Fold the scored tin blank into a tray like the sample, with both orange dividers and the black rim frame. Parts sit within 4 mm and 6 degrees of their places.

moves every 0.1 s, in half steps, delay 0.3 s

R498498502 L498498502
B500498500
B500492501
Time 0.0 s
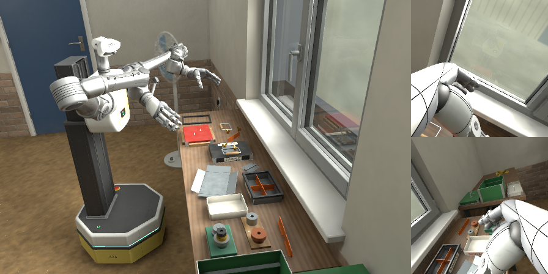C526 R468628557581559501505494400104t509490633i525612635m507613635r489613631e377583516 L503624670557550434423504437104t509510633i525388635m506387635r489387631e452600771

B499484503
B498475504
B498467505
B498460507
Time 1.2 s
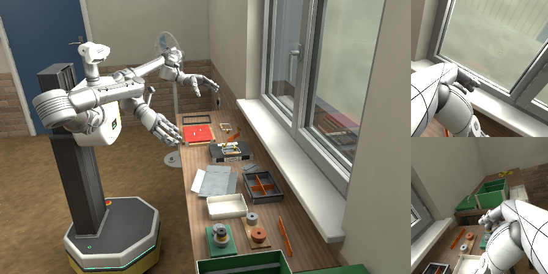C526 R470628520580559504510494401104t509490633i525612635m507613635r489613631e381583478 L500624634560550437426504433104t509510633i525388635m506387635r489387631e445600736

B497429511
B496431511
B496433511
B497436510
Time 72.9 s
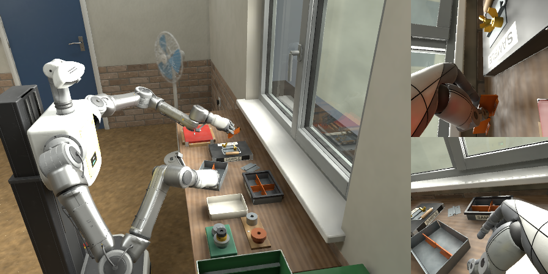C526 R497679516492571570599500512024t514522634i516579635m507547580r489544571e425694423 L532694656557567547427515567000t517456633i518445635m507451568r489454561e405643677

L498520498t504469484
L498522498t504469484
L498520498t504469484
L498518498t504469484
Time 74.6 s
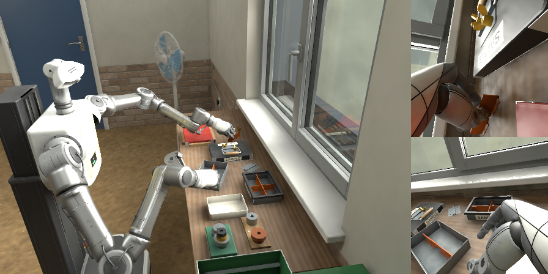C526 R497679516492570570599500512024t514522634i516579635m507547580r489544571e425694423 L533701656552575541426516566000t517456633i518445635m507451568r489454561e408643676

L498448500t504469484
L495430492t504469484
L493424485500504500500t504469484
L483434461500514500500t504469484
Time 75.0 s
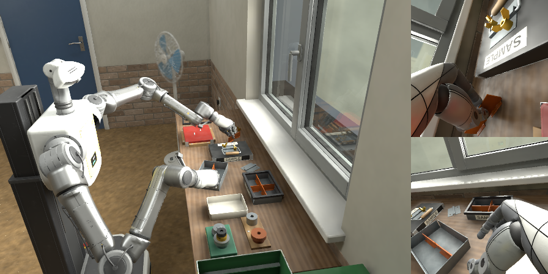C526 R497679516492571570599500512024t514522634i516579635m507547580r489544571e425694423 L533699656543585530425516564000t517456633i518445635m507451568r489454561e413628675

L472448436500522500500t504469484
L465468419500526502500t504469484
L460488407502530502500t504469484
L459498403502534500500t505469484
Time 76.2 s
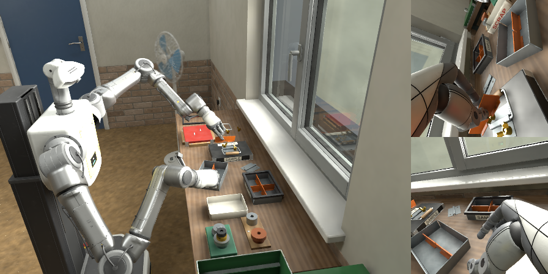C526 R497679516492570570599500512024t514522634i516579635m507547580r489544571e425694423 L515680612552585506466514593000t517456633i518445635m507451568r489454561e413602671

L459498401500534502500t505469484
L459498403500534502500t505469484e546476452
L459500405500532502500t505469484e548482450
L462506409500530502500t505469484e548484448
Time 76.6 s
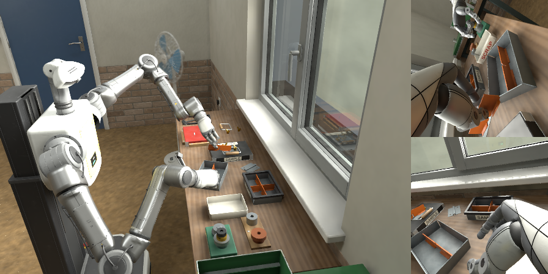C526 R497679516492571570599500512024t514522634i516579635m507547580r489544571e425694423 L507681590552585494490513599000t517456633i518445635m507451568r489454561e421595664

L467510417500528500500t505469484e546490448
L477522444500520500500t505469484e537510465
L487532469500512500500t505469484
L493524489t505469484
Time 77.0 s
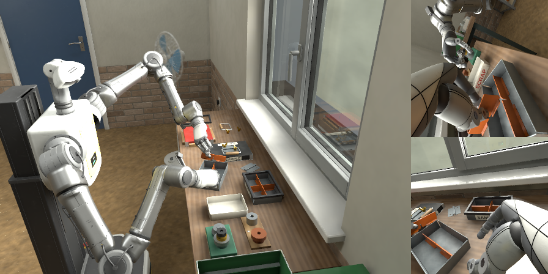C526 R497679516492571570599500512024t514522634i516579635m507547580r489544571e425694423 L499681569548586483513512598000t517456633i518445635m507451568r489454561e430591655

Lt505469484
Lt505469484
Lt505469484
Lt505469484
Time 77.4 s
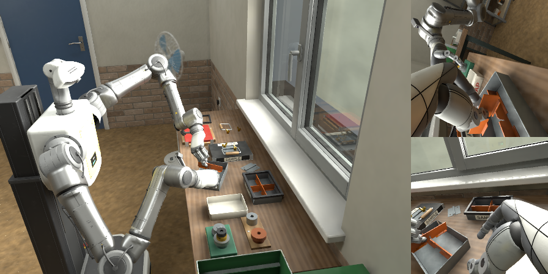C526 R497679515492570570599500512024t514522634i516579635m507547580r489544571e425694423 L496686560546586478524512596000t517456633i518445635m507451568r489454561e435594650

Lt505469484
L498500500t505469484
L498500502t505469484
Lt505469484
Lt505469484
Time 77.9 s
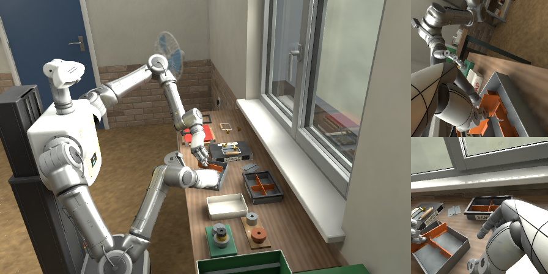C526 R497679516492570570599500512024t514522634i516579635m507547580r489544571e425694423 L496687560546586478524512596000t517456633i518445635m507451568r489454561e435595650

Lt505469484
Lt505469484
L498500498497500494500t505469484
L498504500495502486500t505469484
L496506502492502481500t505469484
L498506502490502479500t505469484
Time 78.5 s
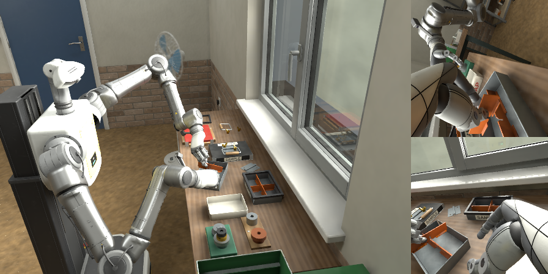C526 R497679516492570570599500512024t514522634i516579635m507547580r489544571e425694423 L496687561546586478524512596000t517456633i518445635m507451568r489454561e435595650

L500510504490500483500t505469484
L498518502495500490500t505469484
L498524500t505469484
L498526498t505469484
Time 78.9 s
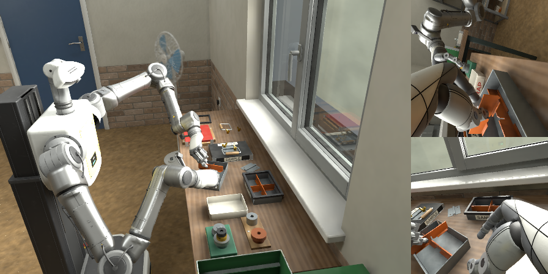C526 R497679516492570570599500512024t514522634i516579635m507547580r489544571e425694423 L496688561556579473526513595000t517456633i518445635m507451568r489454561e431609660

L498526500t505469484
L496528500t505469484
L496528500t505469484
L498528500t505469484
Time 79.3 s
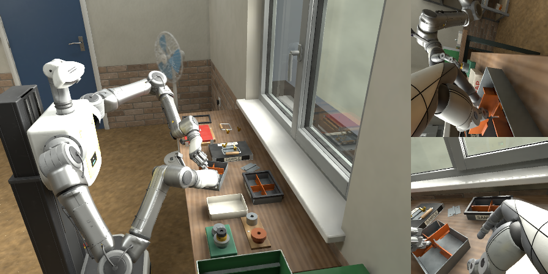C526 R497679516492570570599500512024t514522634i516579635m507547580r489544571e425694423 L496693561559576472527514595000t517456633i518445635m507451568r489454561e429619663

L498522500t505469484
Lt505469484
Lt505469484
L498502500t505469484
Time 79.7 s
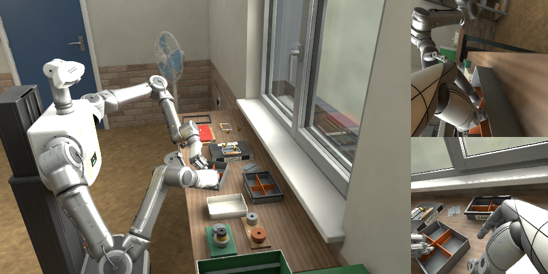C526 R497679516492570570599500512024t514522634i516579635m507547580r489544571e425694423 L496699561559576472527514595000t517456633i518445635m507451568r489454561e429625663

Lt505469484
Lt503477489i504523488
Lt501487496i501508497m500501502
Lt496517504i499482504m500501505r500501503
Lt493537504i497456503m500500507r500502506
Lt492549500i497450500m500501509r500502509
Lt495534498i500464497m500501508r500502507
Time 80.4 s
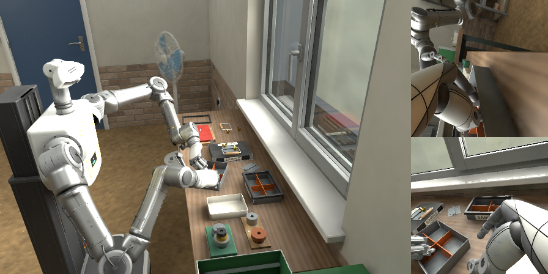C526 R497679516492570570599500512024t514522634i516579635m507547580r489544571e425694423 L496700561559575472527514595000t517456633i519445635m507451568r489454561e429627663

Lt497522496m500502504r500501505
Li501490497m499500502
Lt499506498
Lt501497500i500501500m500499501
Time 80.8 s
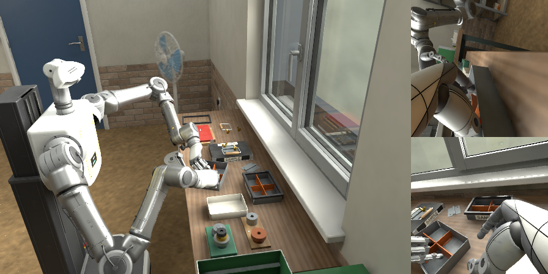C526 R497679516492570570599500512024t514522634i516579635m507547580r489544571e425694423 L496701561559576472527514595058t510500636i515398637m507453578r489456569e429627663

L498496500t501493501i500507501
L498494500t502490500i500511501
Lt502489500i500511500
Lt502490499i500510498
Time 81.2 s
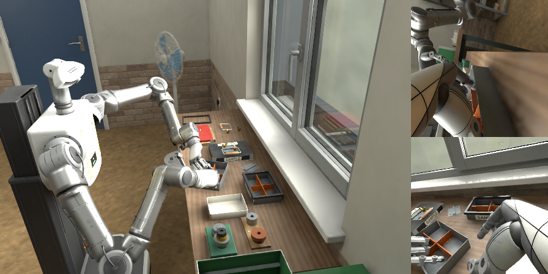C526 R497679516492570570599500512024t514522634i516579635m507547580r489544571e425694423 L496701561559576472527514595071t509509633i517389634m506453580r489457571e429627663

Lt502490496i500510495
L498496500t502491493i499510492
L498492498t503490490i500510490
L498486498t502490492i500510493
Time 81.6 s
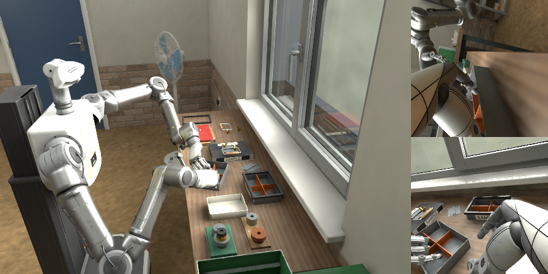C526 R497679516492570570599500512024t514522634i516579635m507547580r489544571e425694423 L496700561559576472527514595051t511495634i517403635m507453580r489457571e429626663

L498478500t502490495i501510496
L498466504500498500500t501492498i501510499
L497450506498496500500i501510500
L494452519494488501500t501497500i501505500
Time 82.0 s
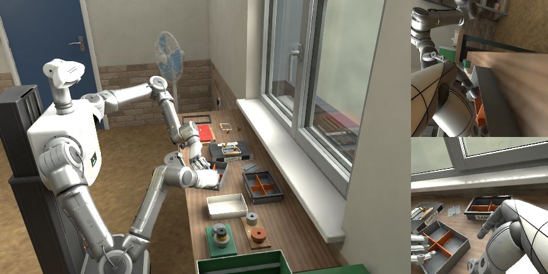C526 R497679516492570570599500512024t514522634i516579635m507547580r489544571e425694423 L496699561559576472527514595031t514482624i517417625m507453580r489457571e429625663

L493466537492476501500t501497500i501505500
L493484553488468503500t501495500
L493494559486466503500
L491500559486466501500t501495500
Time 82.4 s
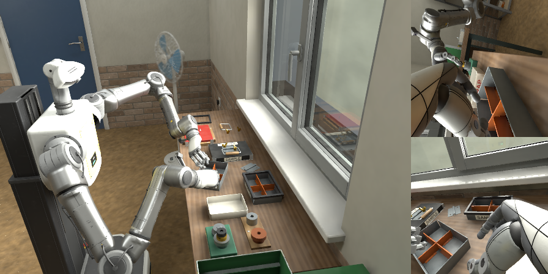C526 R497679515492570571599500512024t514522634i516579635m507547580r489544571e425694423 L496690563560575473523516596018t515475622i518428624m507453580r489457571e426621666

L491500559488464501500t500498499i500503499
L493500561488462501500t500494499i500507498m500500497r500499498
L493500559486464501500t500499500i499500500m499500500r500499500
L493502559486464501500m500500501
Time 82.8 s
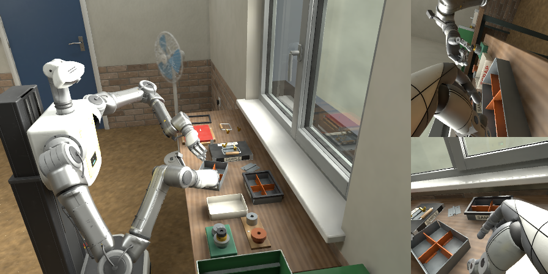C526 R497679516492570571599500512024t514522634i516579635m507547580r489544571e425694423 L495688573563575480502524597012t516470622i518431624m507453580r489457571e410637675

L493500559488464501500m500500502r500500501
L493500557488462501500i500498500
L493500557486462503500i500499500
L493500559486464503500
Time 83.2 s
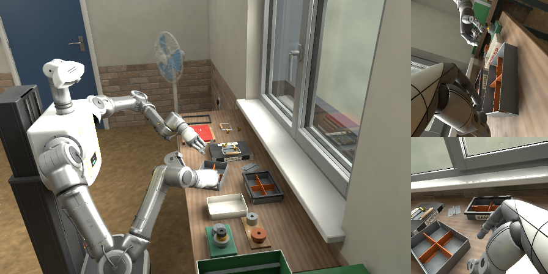C526 R497679516492570571599500512024t514522634i516579635m507547580r489544571e425694423 L493688588566575492473534590008t517467622i518433623m507453580r489456571e395651679

L493500557488464501500
L493500557488464501500
L495500559488462501500
L495500557488462503500
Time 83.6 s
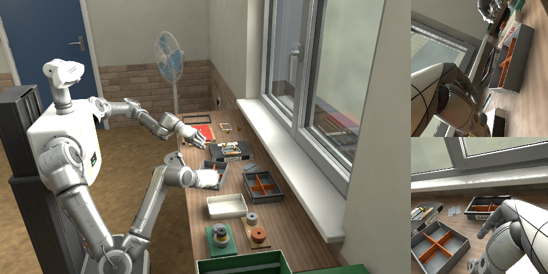C526 R497679516492570571599500512024t514522634i516579635m507547580r489544571e425694423 L492688602565576502449541575009t517468622i518431623m507453580r489456571e383661680

L493500557488464503500
L493498557488464501500
L495498557488464501500
L495498557488464503500
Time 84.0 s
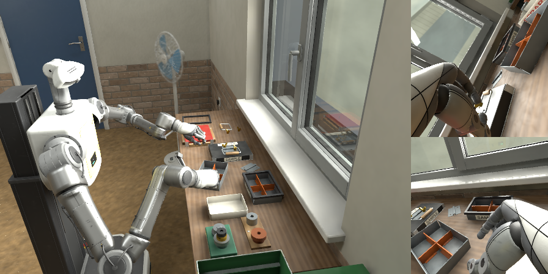C526 R497679516492570570599500512024t514522634i516579635m507547580r489544571e425694423 L491688613562578510432546557009t517468622i518431623m507453580r489456571e374670678

L495498559488462503500
L495500557488462503500
L495500557488464503500
L495498557488464503500e505514492
